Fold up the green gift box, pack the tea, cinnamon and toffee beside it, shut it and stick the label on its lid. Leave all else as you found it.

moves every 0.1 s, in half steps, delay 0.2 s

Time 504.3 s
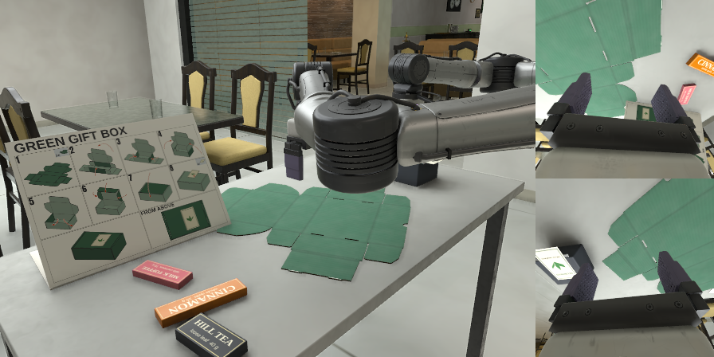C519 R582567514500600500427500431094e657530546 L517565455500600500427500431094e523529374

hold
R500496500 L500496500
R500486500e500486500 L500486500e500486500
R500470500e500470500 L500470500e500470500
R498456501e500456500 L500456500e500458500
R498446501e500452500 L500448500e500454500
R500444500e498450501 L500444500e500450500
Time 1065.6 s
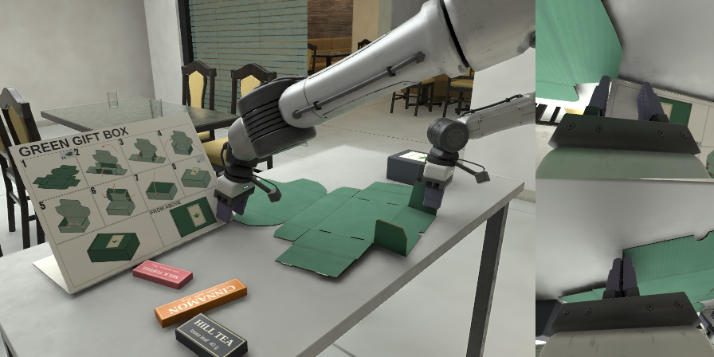C519 R597604494488599497444491418002e681534498 L469604488475596516445500416045e499528408

hold
R533510502503500490500
hold
hold
hold
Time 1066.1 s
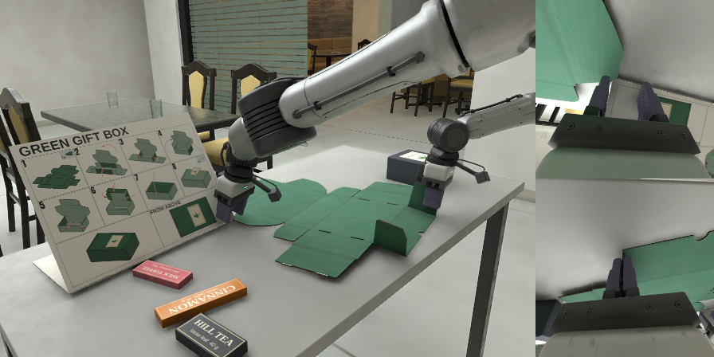C519 R597604494487599497444491418002e681534498 L469604488475596516445500416045e500528408

hold
hold
hold
hold
hold
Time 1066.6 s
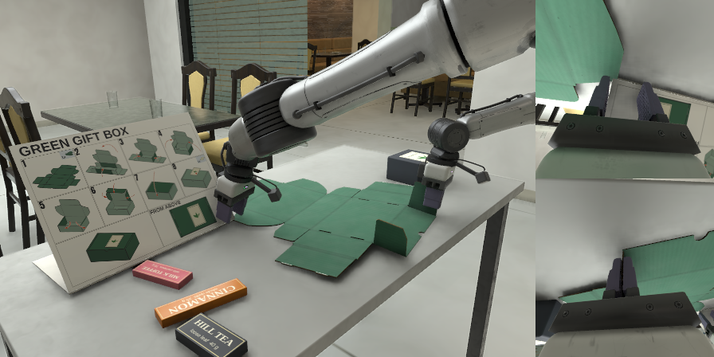C519 R597604494487599497444490418002e681534498 L469604488475596516446500416045e500528408

hold
R532510494502502487500
R532510487502504487500 L476506489502494501500
R533510479504504488500
R531510478503506490500 L476508489500492503500
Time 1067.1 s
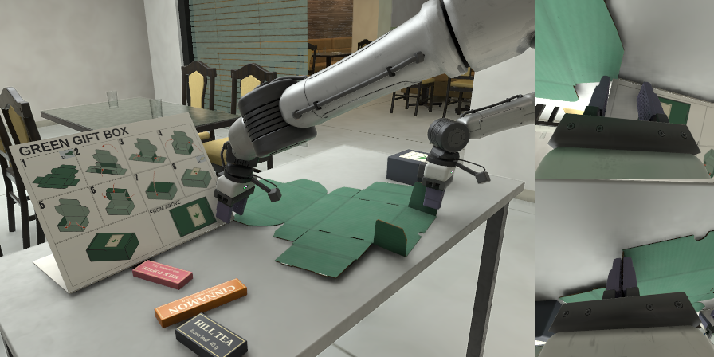C519 R597604493487599497444490418002e681534498 L469604488475596515446500416044e500528408

R531510478501506488500 L477508491502492504500
R531510478501506488500 L477508491503492502500
R531510475501506488500 L478508489502490501500
R531510475501506488500
R531510475501506488500 L477508491502490501500
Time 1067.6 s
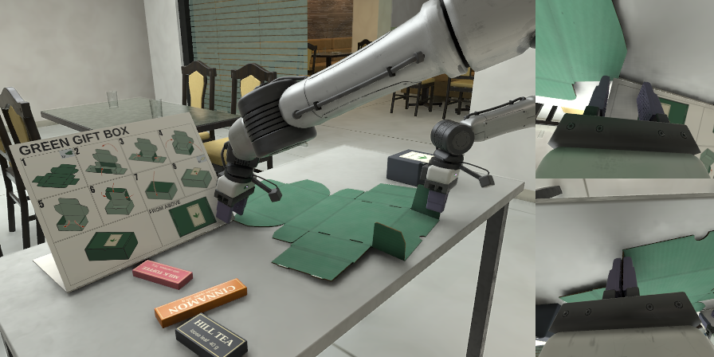C519 R597604488487599498440491420002e681535497 L469604488475595515447500415045e500528408

R531510475501506488500 L477508491502490501500
R529510474501506488500
R528510476501506488500 L477508491500490503500
R527510483
hold
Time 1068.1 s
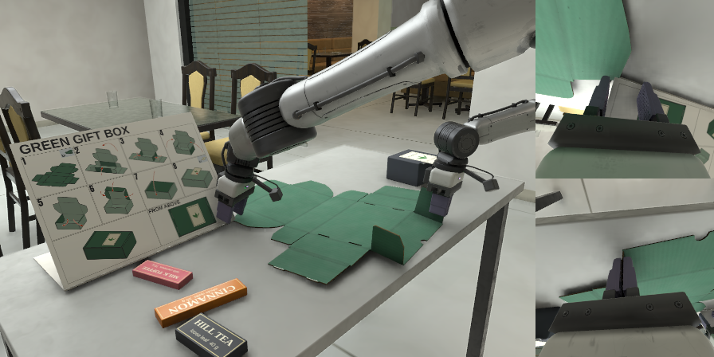C519 R597604483488599499437491422002e681537495 L469603488474595515449500414044e500528408

L479508492500494500500
hold
R530510497500502490500
hold
hold
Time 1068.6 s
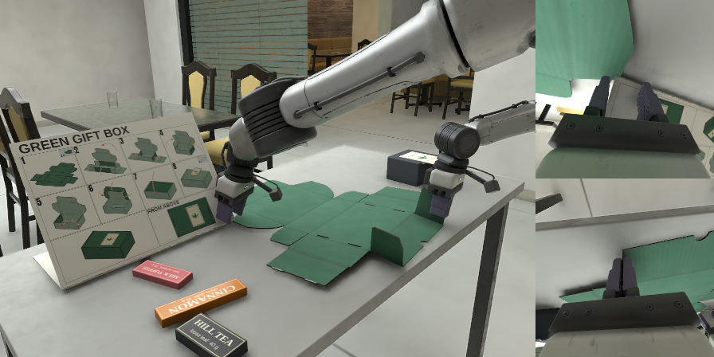C519 R596604481488599499437491423002e681538495 L469604488474595514451499413044e500528408

hold
hold
hold
hold
hold
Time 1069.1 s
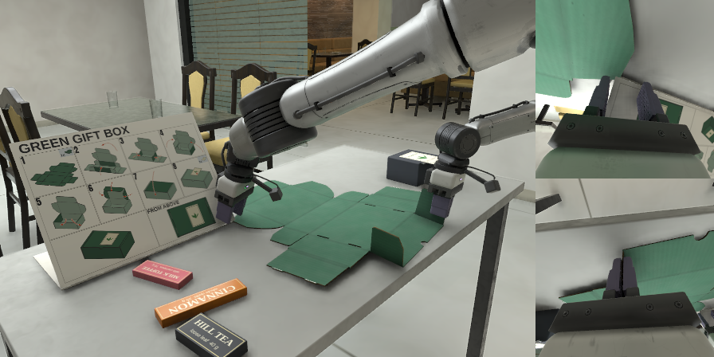C519 R597604481487599498437490423002e681538495 L469604488474596513452499412044e500528408

hold
hold
hold
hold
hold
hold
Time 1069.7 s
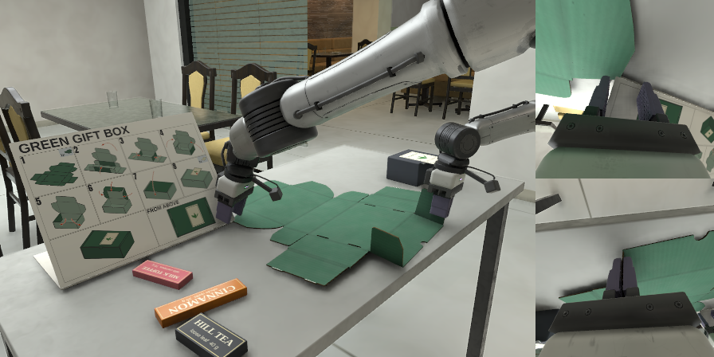C519 R596604481487599498437490423002e681538495 L469604488473596513453499412044e500528409

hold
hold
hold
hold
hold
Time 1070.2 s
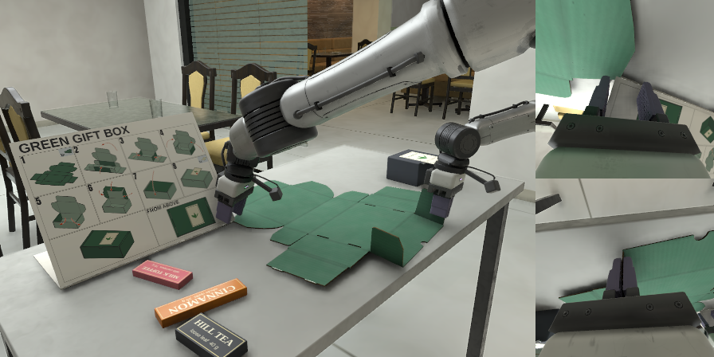C519 R596604481487599498437490423002e681538495 L469604488474596513453499412044e500528409

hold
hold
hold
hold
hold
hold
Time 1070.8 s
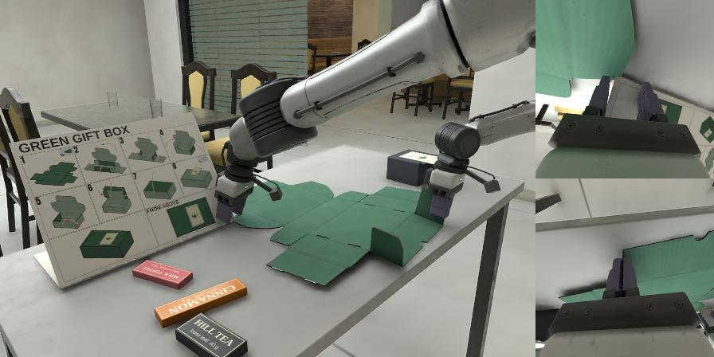C519 R596604481487599498437490423002e681538495 L469604488473596513453499412044e500528409

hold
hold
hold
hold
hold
R530510493501504488500e503496502
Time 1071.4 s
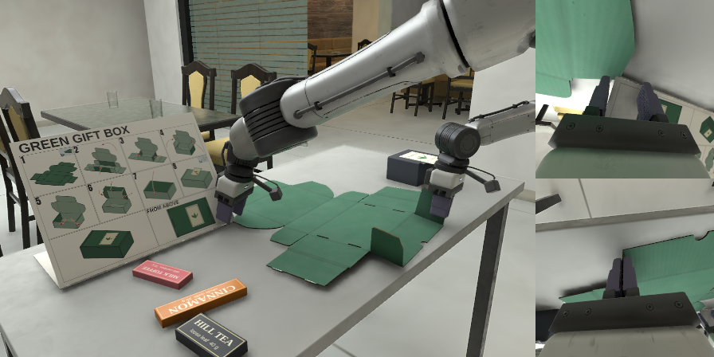C519 R596604481487599498437490423002e681538495 L469604488473596513453499412044e500528409

R530510483501506488500 L482508494502496501500
R529510477501508488500
R530510473501508488500 L480508493503496500500
R529510474501508488500 L479508492503494500500
R529510474501508488500 L479508492
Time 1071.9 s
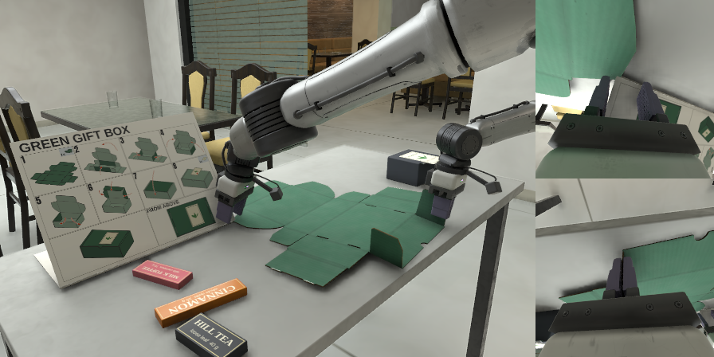C519 R596604478487599499435491424002e680538495 L469604488473595513453499412044e500528409

R530510473499508487500 L480508493502494501500
R530510473499508487500 L480508493502494501500
R529510471501508488500 L479508492503492500500
R527510473501508488500
R528510479498508489500
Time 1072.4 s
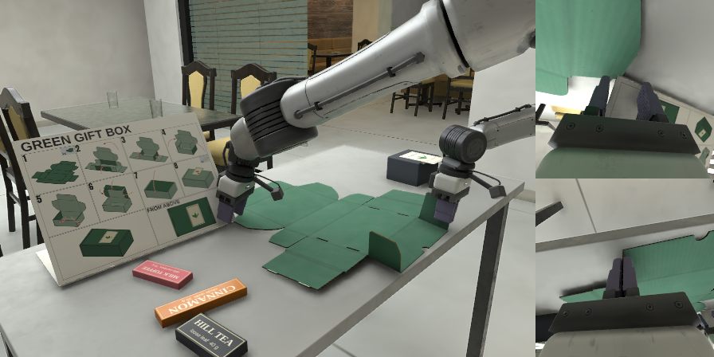C519 R596604473487599499432491427002e680540494 L469604488473595512455499411045e500528409

R531510488
hold
hold
R531510495501504488500 L479508495502496501500
hold
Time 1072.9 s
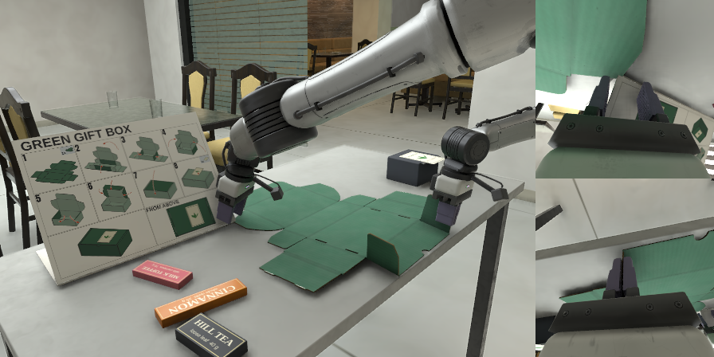C519 R596604470487599499431490429002e679542493 L469604487473596512456499410045e500528409

hold
hold
hold
hold
hold
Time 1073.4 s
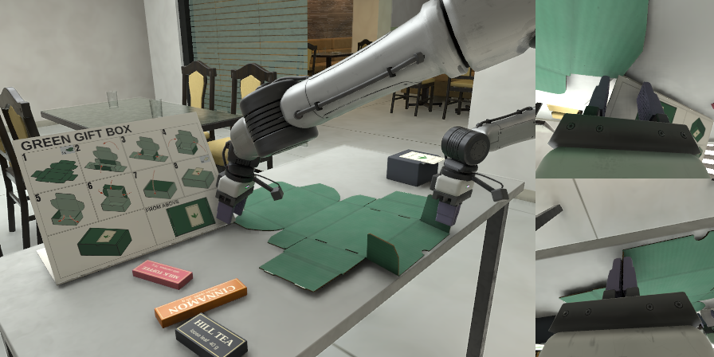C519 R596604470487599499431491428002e679542493 L469604487473595512457499410045e500528409

hold
hold
R531510498
hold
hold
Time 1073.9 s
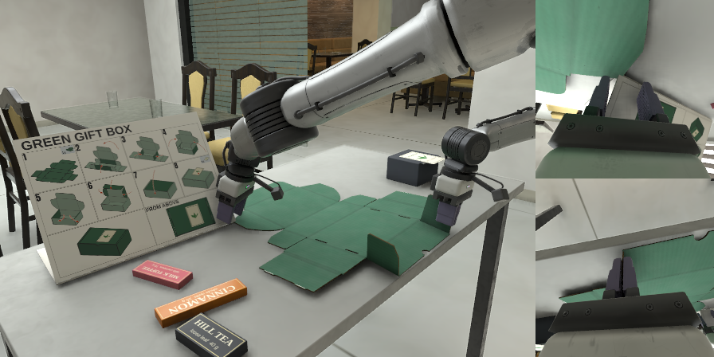C519 R596604470487599499431490429002e679542493 L469604487472595511457498410045e500528409

hold
hold
hold
R531510495
R528510489501506488500 L480508493504498501500
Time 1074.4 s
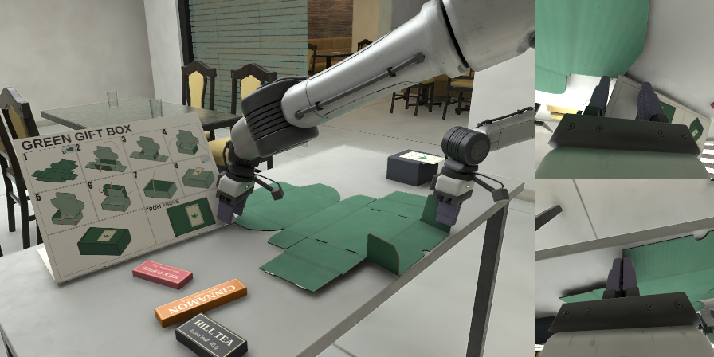C519 R596604470487599499431490428002e679542493 L469604488472596511457498410045e501528409

R530510480501508488500 L480508493504496501500
R527510473499510487500
R527510473 L480506493504496498500
R526510472498510489500 L480506493504494498500
R527510470 L481508496
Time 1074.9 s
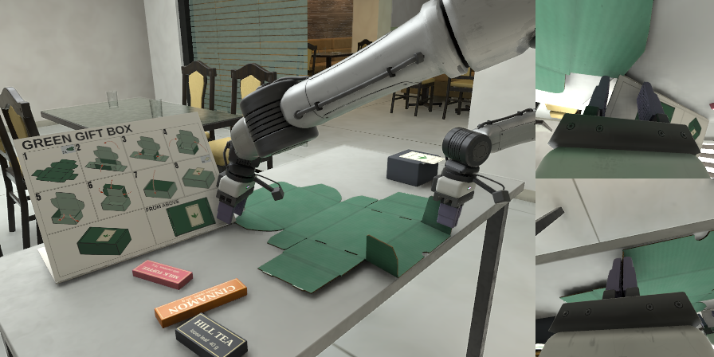C519 R596604467488599500429491430002e678543492 L469604487472595511458498409045e500528409

R528510469499510487500 L482508494503494500500
R525510469498510489500 L480508493503494500500
R525510469498510489500 L480508493504492498500
R526508472498510489500
R527508477
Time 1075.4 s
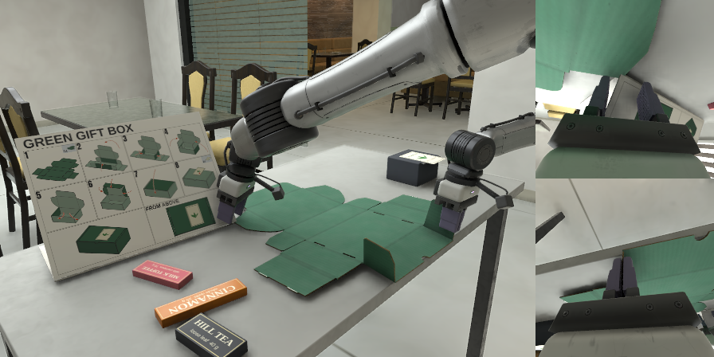C519 R595604462488599500427491433002e677545490 L469604487471595511459498409045e500528409

Re500502500
hold
hold
hold
R530508493
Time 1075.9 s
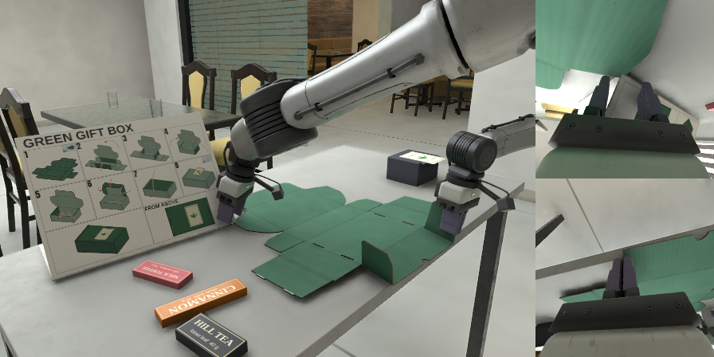C519 R594604459487599500425490434002e676546490 L469604487471595510461498408045e500528409

hold
hold
hold
hold
hold
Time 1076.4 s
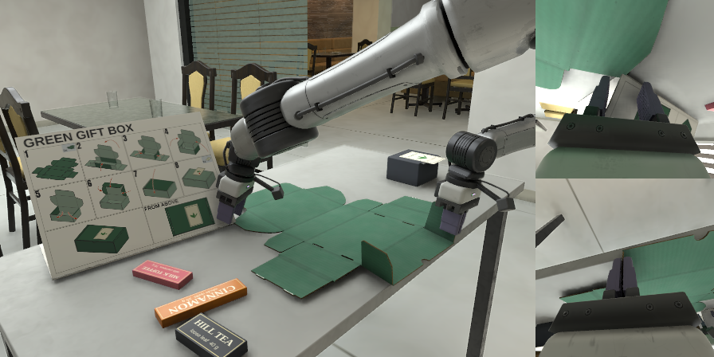C519 R594604459487599500425490434002e676546490 L469604487471595510462498408045e500528409

hold
hold
L484508495503498500500
hold
hold
hold
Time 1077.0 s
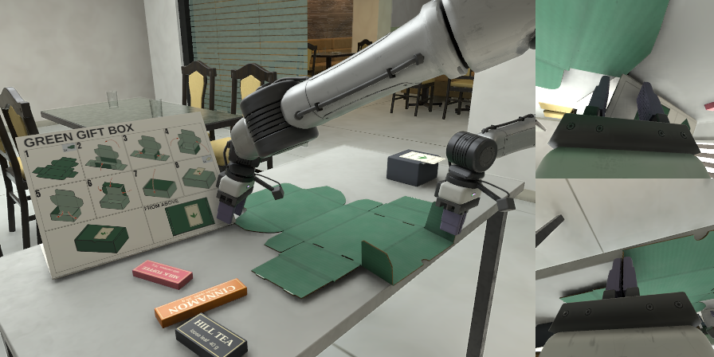C519 R594604459487599500425490434002e676546490 L469604487471595510462498407045e501528409

hold
hold
R532508501 L482506497504500498500
R534508510501502488500 L481506496504502498500
R534508518501500488500 L481506496504504498500
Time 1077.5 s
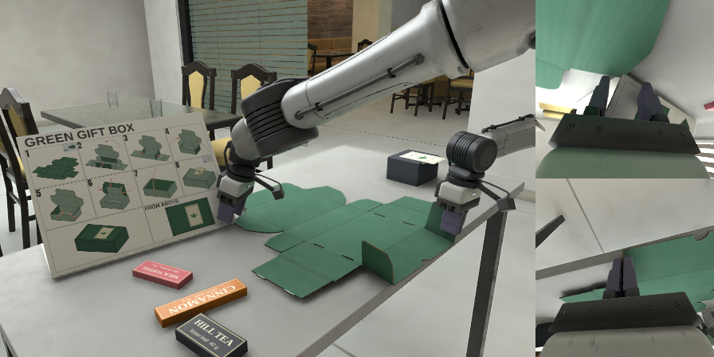C519 R594604459487599500425490434002e676546490 L469604487471595509462498407045e501528409

R535508520501500488500 L480506497506504499500
R535508520499500487500 L481508496506504499500e497496498
R536510519502500487500 L481508496504504501500
R535510520501500488500 L480506497504504501500
R536508522501500488500 L481506496506506499500
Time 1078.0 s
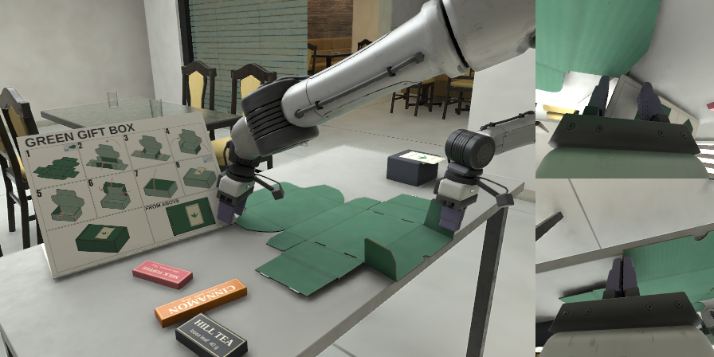C519 R596604464487599499428490431002e678544491 L469604487472596510459497409046e501528410

R535510523502500487500 L479506495
R536510522503500485500 L479508495506504499500
R535510520502498487500 L478508493506504499500
R535510520 L478508493506506499500
R534510515502500487500
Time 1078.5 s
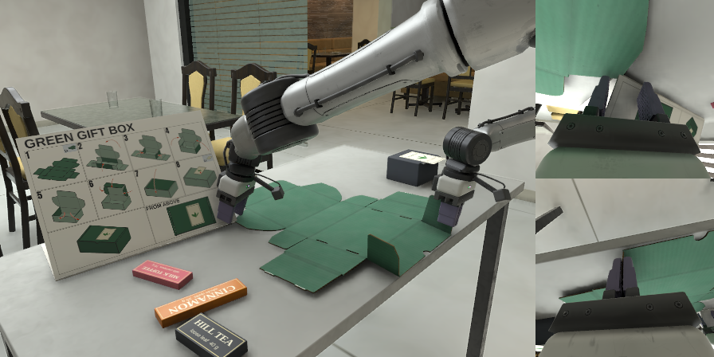C519 R597604469487599499431490429002e680542493 L470604488473596511457497410046e501527410

hold
hold
hold
L476506495
L476506495
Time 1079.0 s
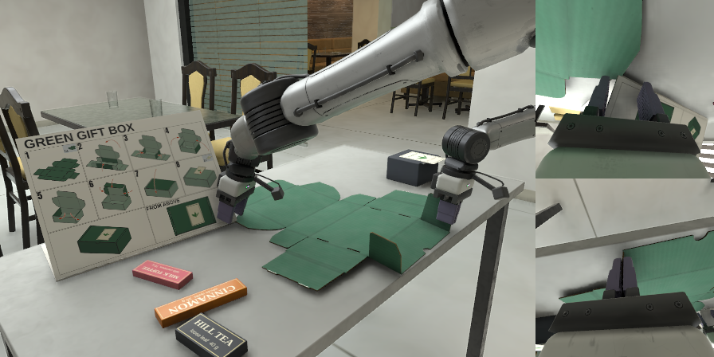C519 R597604472487599498432490427002e681541493 L470604488473596511455497411045e500527409

hold
hold
hold
hold
hold
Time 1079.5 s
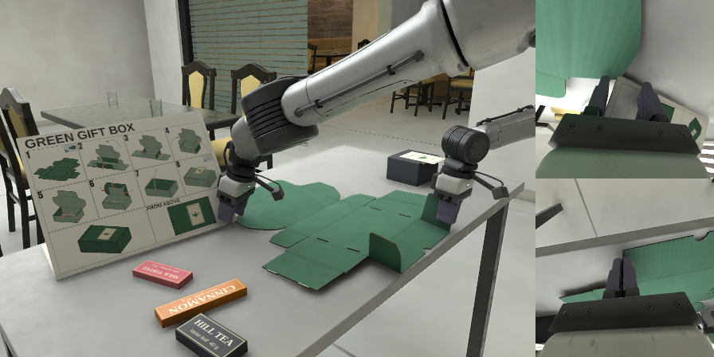C519 R597604472487599499432490428002e680540493 L470604488473596511454497411045e501528410

hold
hold
hold
hold
hold
hold
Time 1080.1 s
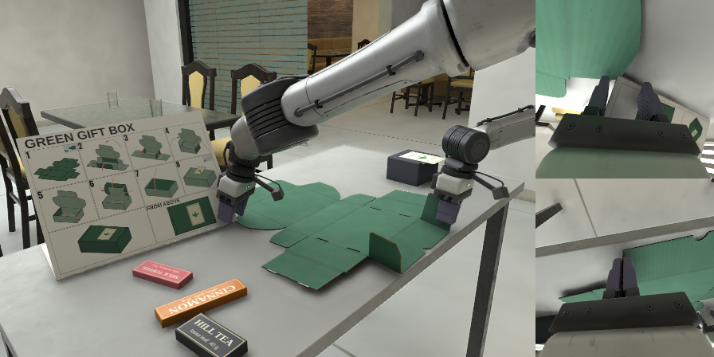C519 R597604472487599499432490427002e681540493 L470604488473596512454498411045e501528410

hold
hold
R534510505
R535510513502500487500 L475504494506502499500
R535510520502498487500
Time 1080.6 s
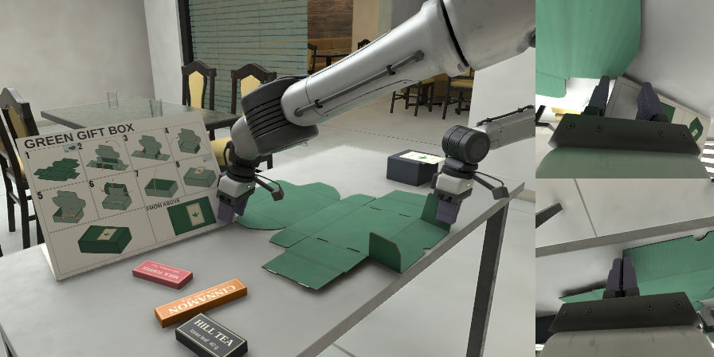C519 R597604472487599499432490427002e681541493 L470604488473596511454497411045e501528410

R535510523502498487500 L475504494506504502500
R535510523502498487500 L475506494506504502500
R535510523502498487500 L475506494506504499500
R535510526505498486500 L475506494506506499500
R535510526505498486500
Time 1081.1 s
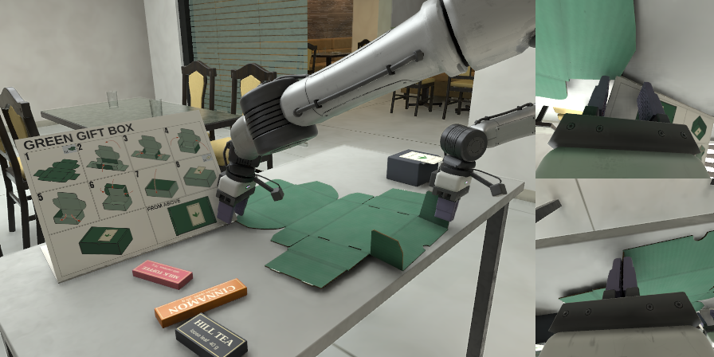C519 R598604476487599497434489425002e682539494 L470604488473596512452497412046e500527409

R537510524503498485500 L475506494507506500500
R535510526502498487500 L475506494507506500500
R535510526502496487500 L475506494507508500500
R537510524505496486500
R535510516 L476508492507506500500
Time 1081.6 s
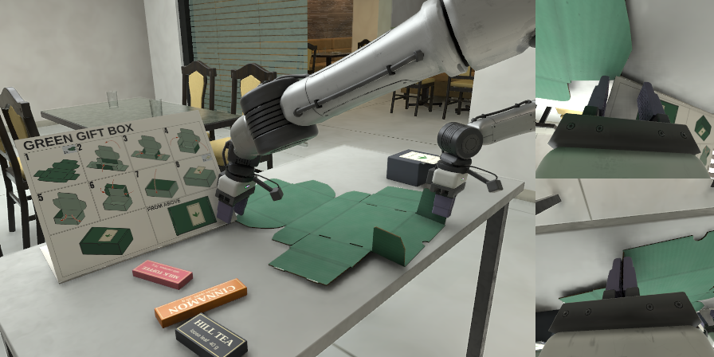C519 R598604481486599497437489423002e683537495 L470603488474596512450497413046e500527409

R536510509 L476508492506506502508
hold
hold
hold
R535510503
